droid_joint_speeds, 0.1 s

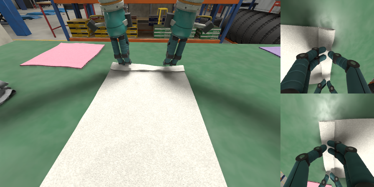R joints 91 44 -88 81 -90 64 61, 550 -100 865, 13 11 -99, -99 6 -12, 1, tips 0 -9 145, 12 8 147, -12 8 147. L joints 85 35 -75 74 -98 72 51, 559 50 864, 12 -13 -98, 99 -8 13, 3, tips 0 10 144, 12 -11 147, -12 -9 147. Torso joints 478. Base. Head 0 43. Camera 191 0 1038, 73 0 -68, 0 -100 0

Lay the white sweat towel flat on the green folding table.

[-0.03, -0.09, 0.05, -0.28, 0.20, 0.14, -0.26, 0.68, 0.000, -0.026, -0.009, 0.000, 0.031, -0.004, 0.000, 0.026, -0.007, 0.07, -0.19, 0.00, -0.40, 0.21, 0.20, -0.22, 0.67, 0.000, 0.018, 0.000, 0.000, -0.058, 0.003, 0.000, -0.013, -0.007, 0.000, 0.000, 0.000, 0.00, 0.00, 0.00]
